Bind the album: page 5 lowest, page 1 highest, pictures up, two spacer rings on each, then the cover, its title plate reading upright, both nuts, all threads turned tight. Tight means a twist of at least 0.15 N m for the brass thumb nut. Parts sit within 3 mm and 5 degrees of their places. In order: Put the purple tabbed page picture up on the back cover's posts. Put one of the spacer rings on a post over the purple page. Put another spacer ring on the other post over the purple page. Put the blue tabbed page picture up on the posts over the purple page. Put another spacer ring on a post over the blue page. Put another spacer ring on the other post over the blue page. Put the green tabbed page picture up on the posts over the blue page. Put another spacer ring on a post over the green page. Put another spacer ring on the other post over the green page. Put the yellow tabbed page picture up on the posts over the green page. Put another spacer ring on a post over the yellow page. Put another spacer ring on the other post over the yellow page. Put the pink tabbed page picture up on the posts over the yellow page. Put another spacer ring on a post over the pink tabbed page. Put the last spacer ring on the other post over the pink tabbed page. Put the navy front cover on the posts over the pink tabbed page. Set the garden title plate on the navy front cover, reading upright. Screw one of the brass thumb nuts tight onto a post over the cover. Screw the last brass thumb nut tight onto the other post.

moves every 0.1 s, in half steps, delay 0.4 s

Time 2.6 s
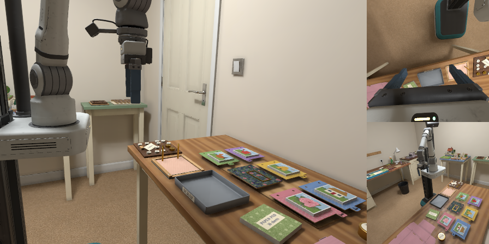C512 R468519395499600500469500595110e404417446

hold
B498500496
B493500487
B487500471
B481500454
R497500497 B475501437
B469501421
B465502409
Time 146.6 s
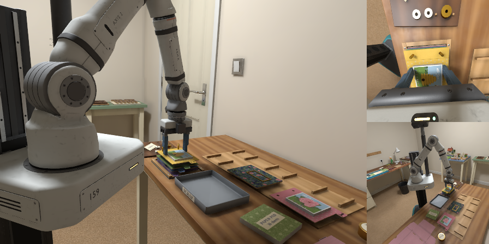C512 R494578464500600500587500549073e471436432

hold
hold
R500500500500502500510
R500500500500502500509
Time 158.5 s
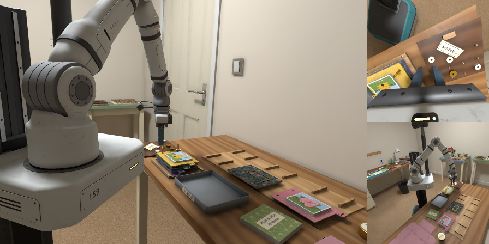C512 R477578490500600500482500598026e459440444

hold
hold
hold
R500508502
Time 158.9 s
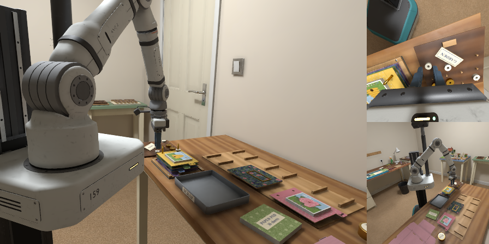C512 R475582492500600500476500597026e458444448

R500516502
R500520502
R500520500
R498520500
R500518500
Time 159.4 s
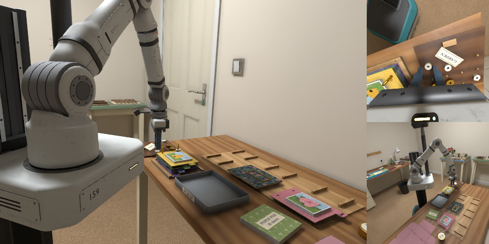C512 R475583492500600500476500597026e458444448

R500510500
hold
hold
R500502498500500500485
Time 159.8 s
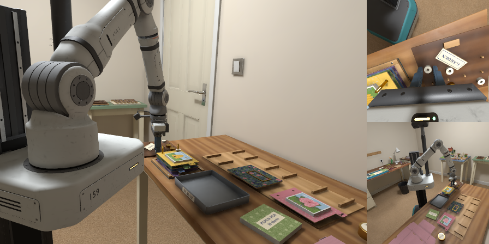C512 R475588492500600500476500597026e459447451

hold
hold
hold
hold
hold
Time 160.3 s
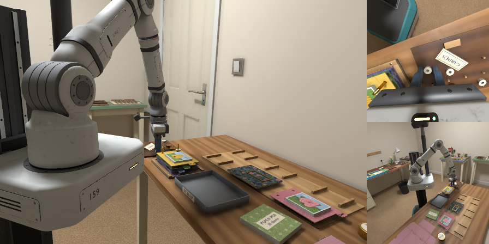C512 R475588492500600500476500597024e460448452

R500492502
R500474502
R501452496
R505438487
R508440477500516500500
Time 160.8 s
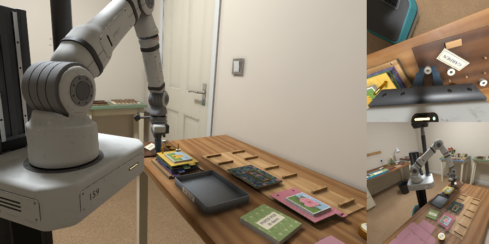C512 R475588492500600500476500597019e460448452

R510454469500544500500
R513470466500564500500
R516478461500574502500
R517482459500576502500
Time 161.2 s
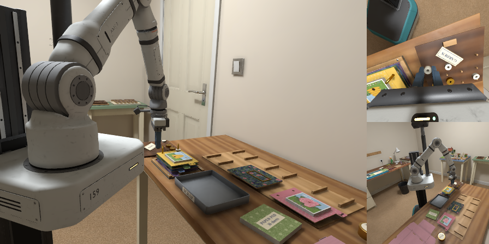C512 R475580491500600500476500597019e458442446

R515484458500576500500
R515486458498578500500
R515486458498578500500
R515488456500570500500
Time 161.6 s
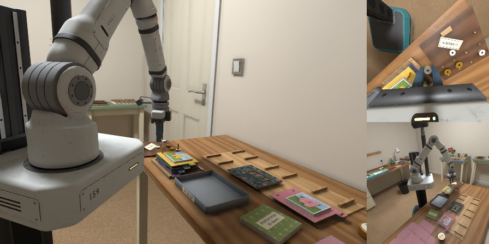C512 R478572483500600500519500598019e458435438

R516490454500558500500
R514498462500540500500
R510510478
R505512489
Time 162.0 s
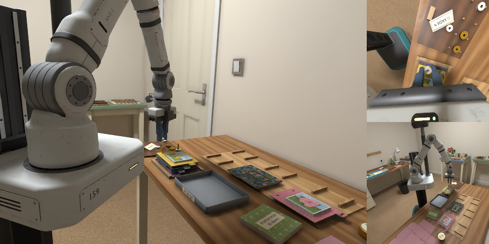C512 R481569474500600500570500572019e459431432

R501506496498500500500
hold
hold
hold
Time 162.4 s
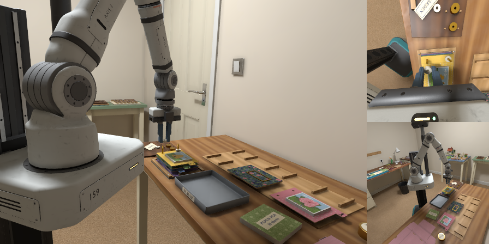C512 R484569466500600500588500548019e461429428

hold
hold
hold
R500502502
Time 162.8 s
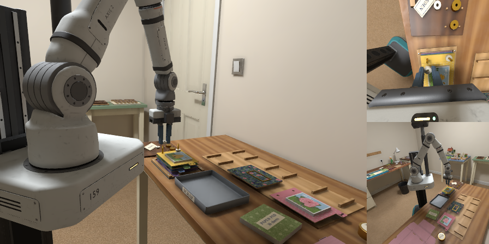C512 R484569466500600499588500548019e461429428

R497504505
R494506507
R494506507
R496506507502500500500
R496506507
R497508505
R497508503
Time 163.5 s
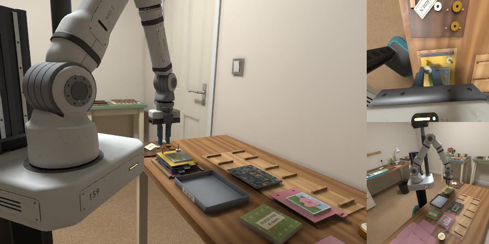C512 R483570467500600499588500548019e461430429

R500510502
R500510500
R500510500
R500510500
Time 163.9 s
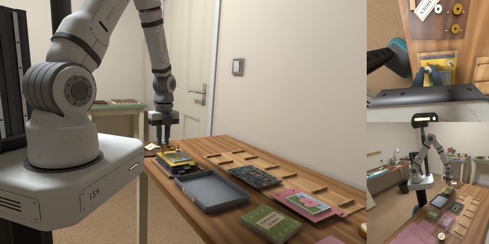C512 R482572468500600500588500548019e461431431

R500510500
R500510498
R500510498
R500510498
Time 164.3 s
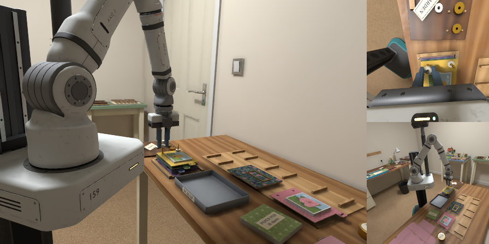C512 R482574469500600500588500548019e462432432

R500512498
R500512498
R500510498
R500510498
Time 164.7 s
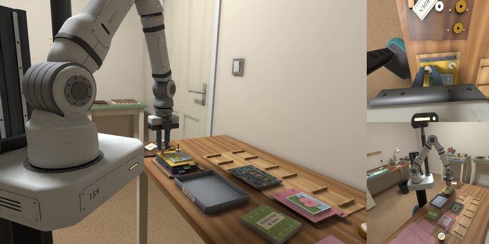C512 R482576469500600500588500548019e463434434

R500510498
R500512498
hold
R500504498
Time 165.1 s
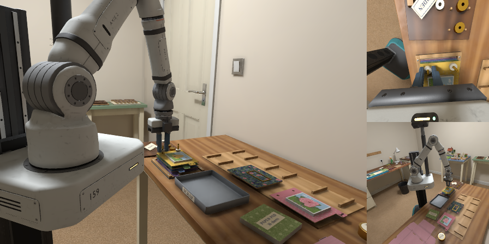C512 R482579469500600500588500548019e464435435

hold
hold
R500500500498500500540
R500500500498500500540
